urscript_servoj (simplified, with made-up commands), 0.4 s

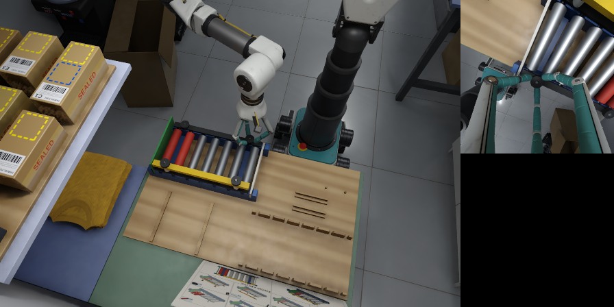R joints 40 63 -64 134 60 -90 159, 398 -250 862, 0 0 -100, -7 -100 0, 26, tips 0 -20 198, 16 9 199, -17 9 199. Torso joints 429. Base. Camera 952 -140 1765, -47 -15 -87, -27 96 -2
servoj([0.6996, 1.0965, -1.1243, 2.3309, 1.0495, -1.5634, 2.7836])
rq_move(217)
set_thumb([0.000, -0.020, 0.198])
set_index([0.016, 0.009, 0.199])
set_middle([-0.017, 0.009, 0.199])
set_torso([0.429])
set_base([0.000, 0.000, 0.0000])

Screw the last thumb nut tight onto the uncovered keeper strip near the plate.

servoj([0.7485, 1.1082, -1.1815, 2.3296, 1.0601, -1.5400, 2.1432])
rq_move(212)
set_thumb([0.000, -0.021, 0.197])
set_index([0.017, 0.011, 0.198])
set_middle([-0.019, 0.010, 0.199])
